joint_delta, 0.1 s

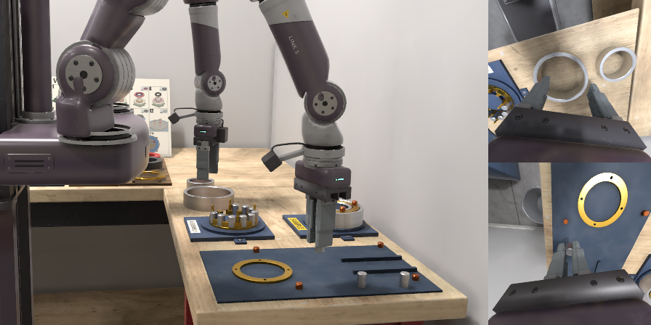R joints 19 25 33 95 0 25 -34, 420 -312 88, 2 -1 -100, -26 97 -1, 15. L joints 11 15 36 123 1 7 -36, 308 236 81, 0 0 -100, 41 91 0, 73. Torso joints 717. Base. Camera 108 -1194 390, 20 96 -19, 98 -19 4

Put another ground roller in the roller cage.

R425456518552503480572495 L500500500499502500498500 B500500500
